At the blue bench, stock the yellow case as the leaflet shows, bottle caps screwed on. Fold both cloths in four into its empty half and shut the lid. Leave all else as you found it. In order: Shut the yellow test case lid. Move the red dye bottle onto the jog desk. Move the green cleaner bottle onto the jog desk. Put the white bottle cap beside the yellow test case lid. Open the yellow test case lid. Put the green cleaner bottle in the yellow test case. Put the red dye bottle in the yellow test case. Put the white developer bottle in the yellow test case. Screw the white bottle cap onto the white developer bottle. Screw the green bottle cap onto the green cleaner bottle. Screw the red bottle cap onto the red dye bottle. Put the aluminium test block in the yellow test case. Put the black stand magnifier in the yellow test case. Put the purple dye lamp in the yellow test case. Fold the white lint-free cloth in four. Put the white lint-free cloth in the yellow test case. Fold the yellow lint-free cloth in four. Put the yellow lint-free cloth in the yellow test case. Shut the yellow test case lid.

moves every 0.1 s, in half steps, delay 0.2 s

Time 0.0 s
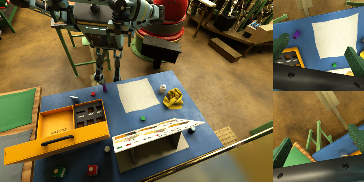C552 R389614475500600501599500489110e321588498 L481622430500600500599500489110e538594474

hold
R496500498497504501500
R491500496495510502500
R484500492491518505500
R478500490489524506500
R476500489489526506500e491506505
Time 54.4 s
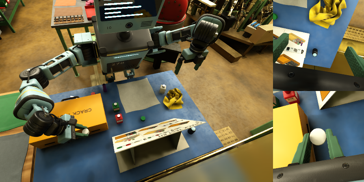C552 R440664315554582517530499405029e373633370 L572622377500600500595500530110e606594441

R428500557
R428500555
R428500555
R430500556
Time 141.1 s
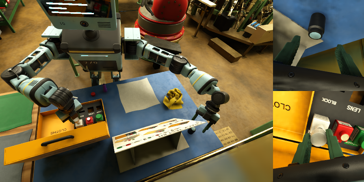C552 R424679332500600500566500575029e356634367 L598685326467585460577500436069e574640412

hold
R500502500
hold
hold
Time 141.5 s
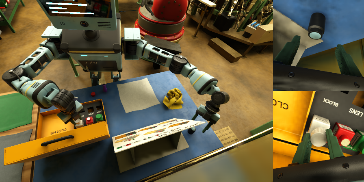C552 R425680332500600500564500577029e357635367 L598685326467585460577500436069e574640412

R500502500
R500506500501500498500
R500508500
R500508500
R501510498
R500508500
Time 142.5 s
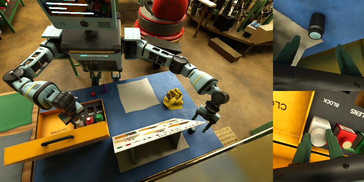C552 R425683332501600501564499577029e356636367 L598685326467585460577500436069e574640412

R500500500
hold
hold
hold
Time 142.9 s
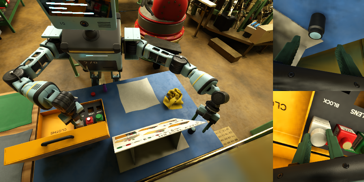C552 R425683332500600501564499577029e356636367 L598685326467585460577500436069e574640412

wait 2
R500502500500508500500
R500502500500530500500
R500504500500552500500
R500504500500568500500
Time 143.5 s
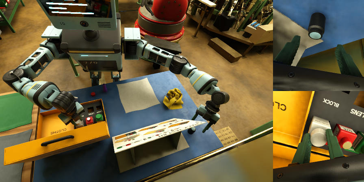C552 R425683332501600500568499573029e356637367 L598685326467585460577500436069e574640412

R498504499500576500500
R499504497500578500500
R499504497500580500500
R498504499500580500500
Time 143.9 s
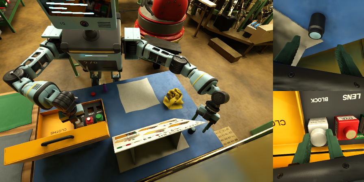C552 R425683332500600500595500530029e356637367 L599685326467585460577500436069e574640412

R498504499501580498500
R498504499501580498500
R498504499500578500500
R498504499500578500500
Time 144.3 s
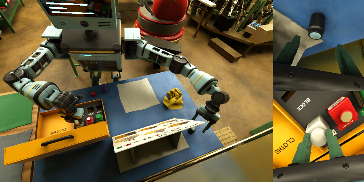C552 R425683332501600500595499470029e356637367 L599685326467585460577500436069e574640412

R498504499500580500500
R498504499500580500500
R498504499502578501500
R498504499502578501500
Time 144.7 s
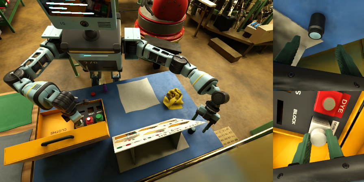C552 R425684332501600500556500417029e356638367 L599685326467585460577500436069e574640412

R498504499500580500500
R498504499500580500500
R498502499500580500500
R498504499500580500500
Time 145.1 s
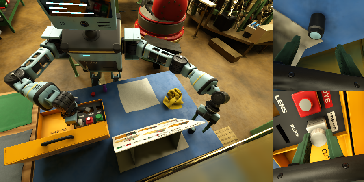C552 R425684332501600500507500400029e356638367 L599685326467585460577500436069e574640412

R500504500500578500500
R500504500500578500500
R500504500500578500500
R497502501500578500500
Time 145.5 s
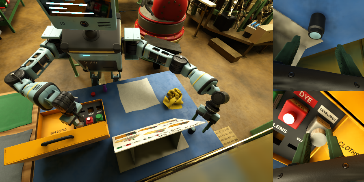C552 R425684332500600500449500414029e357639367 L598685326467585460577500436069e574640412

R499504502501580498500
R500504500501580498500
R500504500502578501500
R500504500500578500500
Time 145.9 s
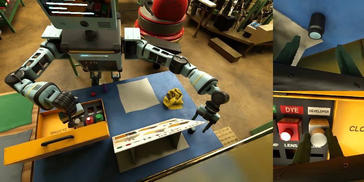C552 R425684332501600500409501458029e356640367 L598685326467585460577500436069e574640412

R500502500501578498500
R500502500501578498500
R500504500500578500500
R502504501500578500500
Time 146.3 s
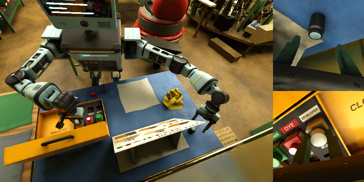C552 R425684332501600500403500523029e356641367 L598685326467585460577500436069e574640412

R503502499500578500500
R501502498500578500500
R500504500500578500500
R500504500500580500500
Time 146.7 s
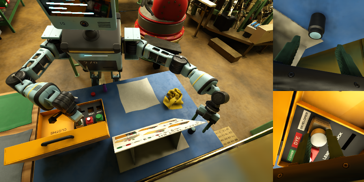C552 R425684332500600500427500569029e357641367 L598685326467585460577500436069e574640412

R500504500500580500500
R500502500500574500500
R500502500500560500500
R501504498500544500500
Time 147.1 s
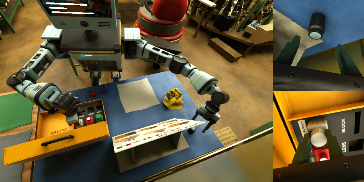C552 R425684332500600501486499599029e357642367 L598685326467585460577500436069e574640412

R501502498500522500500
hold
hold
R500502500498500499511
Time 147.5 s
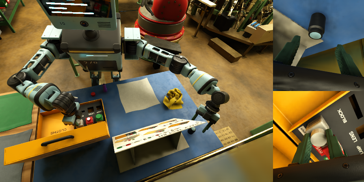C552 R425684332500600501506499600029e357643367 L598685326467585460577500436069e574640412

hold
hold
hold
R500500500500482500500
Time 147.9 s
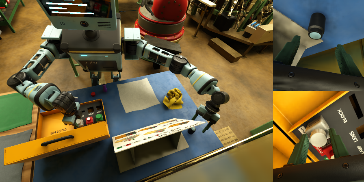C552 R425684332501600500506500600040e357643367 L598685326467585460577500436069e574640412

R500500500500440500500
R500500500499408502500
R500500500499396502500
R500500500500392500500
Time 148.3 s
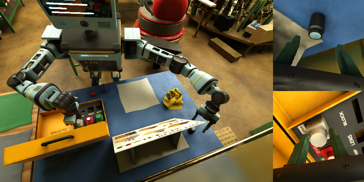C552 R425684332500600500467500594040e357642367 L598685326467585460577500436069e574640412

R500500500500392500500
R500500500499394502500
R500500500499392502500
R500500500500392500500
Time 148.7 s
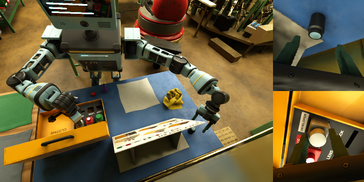C552 R425684332500600500409500540040e357642367 L598685326467585460577500436069e574640412

R500500500500394500500
R498500499500394500500
R500500500500392500500
R500500500500392500500
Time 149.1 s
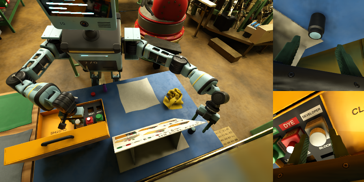C552 R425684332500600501404500471040e357641367 L598685326467585460577500436069e574640412

R500500500500392500500
R500500500498394499500
R500500500498394499500
R500500500499392502500
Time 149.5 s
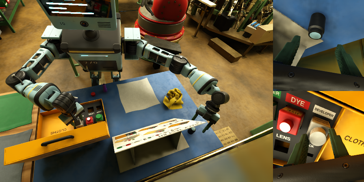C552 R425684332500600501456501410040e356641367 L598685326467585460577500436069e574640412

R500500500499392502500
R500500500500394500500
R500500500500394500500
R501500498500392500500
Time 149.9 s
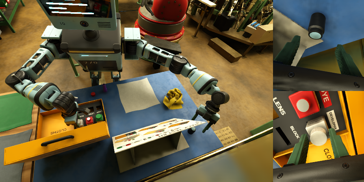C552 R425684332500600500545500411040e356640367 L599685326467585460577500436069e574640412

R500500500500392500500
R500500500499394502500
R500500500499394502500
R500500500500410500500
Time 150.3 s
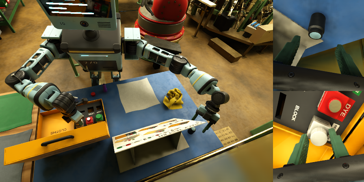C552 R425684332501600501593500462040e356640367 L598685326467585460577500436069e574640412

R500500500500452500500
R500500500500486500500
hold
R500500500500500500460
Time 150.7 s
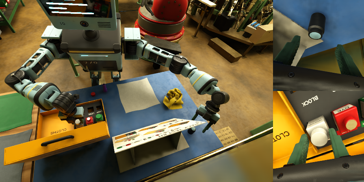C552 R425684332500600501599499513040e356640367 L598685326467585460577500436069e574640412

hold
hold
hold
hold
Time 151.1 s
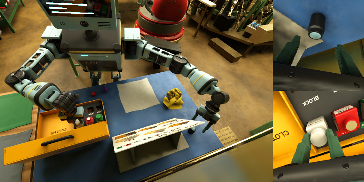C552 R425684332501600501599499513029e356640367 L598685326467585460577500436069e574640412

hold
R500500500500508500500
R500502500500528500500
R500504500500550500500
R500506500500566500500
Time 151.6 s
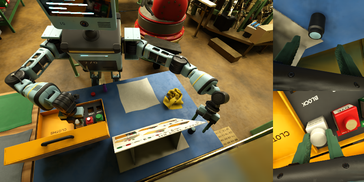C552 R425684332500600500600500499029e356640367 L598685326467585460577500436069e574640412

R500504500500576500500
R500504500501578498500
R500504500501578498500
R500504500501580498500
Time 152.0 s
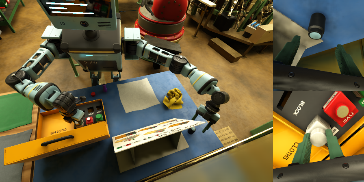C552 R425684332500600500584500445029e357640367 L598685326467585460577500436069e574640412

R500504500500580500500
R500506500500580500500
R500504500501580498500
R500504500501578498500
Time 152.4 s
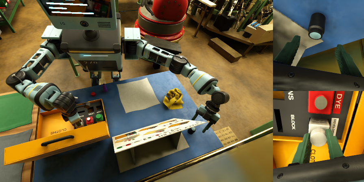C552 R425685332500600501545501410029e357641367 L598685326467585460577500436069e574640412

R500506500500578500500
R500504500500580500500
R500504500498580499500
R500504500499578497500
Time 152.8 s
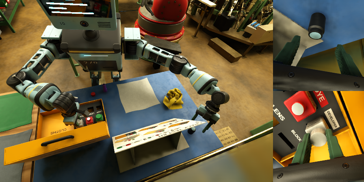C552 R425685332500600501479501402029e357642367 L599685326467585460577500436069e574640412

R500504500501578498500
R500504500500580500500
R500506500500580500500
R500504500501578498500
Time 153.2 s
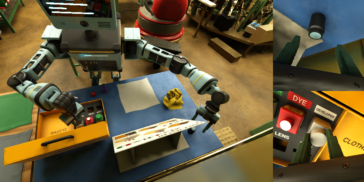C552 R425685332500600500427500431029e357643367 L599685326467585460577500436069e574640412

R500504500501578498500
R500504500500580500500
R500504500500580500500
R500504500500578500500
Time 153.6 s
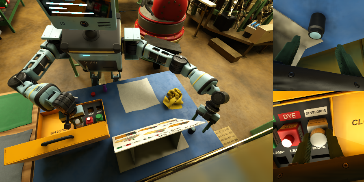C552 R425685332500600500401500484029e357644367 L598685326467585460577500436069e574640412

R500504500500572500500
R500504500500554500500
R500504500500540500500
R500504500500536500500
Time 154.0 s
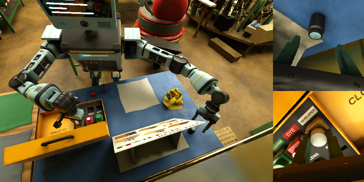C552 R425685332500600500404500528029e357645367 L598685326467585460577500436069e574640412

R500504500500536500500
R500504500500534500500
R500504500500534500500
R500504500500536500500
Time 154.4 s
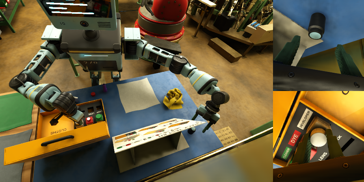C552 R425685332501600500416500554029e358646367 L598685326467585460577500436069e574640412

R500504500500534500500
R500500500500492500500
hold
hold
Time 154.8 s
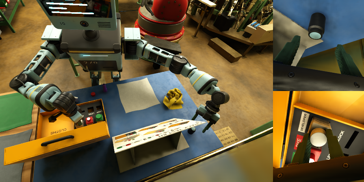C552 R425685332500600500419500559029e358646367 L598685326467585460577500436069e574640412

hold
hold
R500500500500500500515
hold
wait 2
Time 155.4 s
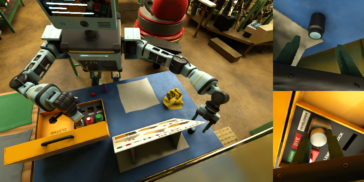C552 R425685332500600500419500558037e358646367 L598685326467585460577500436069e574640412

R500498500
R500488500
R500474500e499470497
R499462502500500500503e496456498
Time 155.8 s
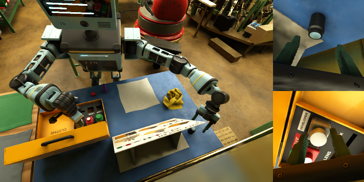C552 R425683332500600500419500558044e358645367 L598685326467585460577500436069e574640412

R498458504e493454501
R499474502
R500492500
hold
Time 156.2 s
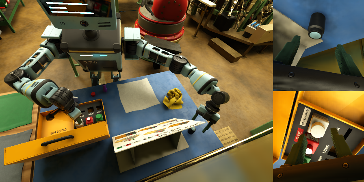C552 R425676333500600500419500558047e357637367 L598685326467585460577500436069e574639412

hold
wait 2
R500498509500482500500
R501496518500464500500
R500492524500448500500
